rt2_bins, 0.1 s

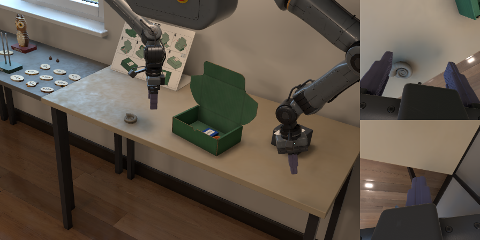R 109 -404 106, 0 -26 -97, 50 -84 22, 0. L 195 246 113, 0 0 -100, -75 -66 -1, 84. Base. Camera -1133 -727 973, 73 46 -50, 55 -83 5

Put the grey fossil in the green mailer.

0 128 128 128 128 128 128 255 117 145 124 127 128 162 27 128 128 128
